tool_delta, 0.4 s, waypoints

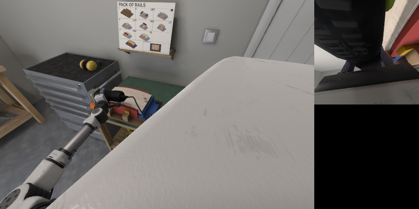R -332 484 634, -20 12 97, 19 98 -9, 61. Base. Head -52 42. Camera 666, 0 67 74, 100 0 0

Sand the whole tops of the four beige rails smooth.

R519501484500500502490 B500500500
